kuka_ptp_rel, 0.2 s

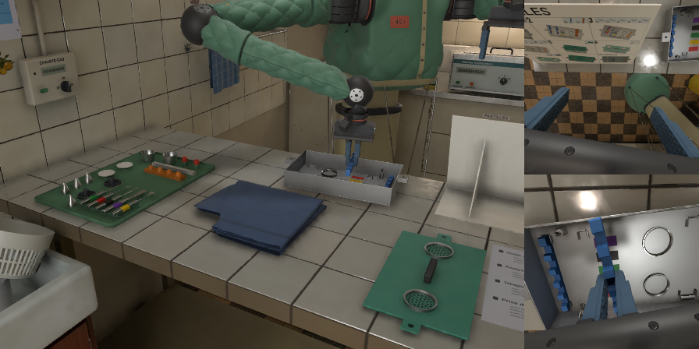R joints 82 71 -109 131 -111 72 93, 526 -341 85, 0 0 -100, -50 -87 0, 11. L joints 93 31 -82 114 -84 98 -151, 658 4 397, 0 0 -100, -81 -59 0, 110. Torso joints 854. Base. Camera 1708 -849 589, -90 18 -40, 20 98 0

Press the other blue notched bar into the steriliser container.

R: PTP_REL {A1 -1.25, A2 -3.40, A3 0.99, A4 -0.18, A5 -1.15, A6 0.56, A7 7.63}
R: GRIP(0.4)
L: PTP_REL {A1 0.05, A2 -0.06, A3 0.01, A4 0.08, A5 0.02, A6 0.02, A7 0.14}
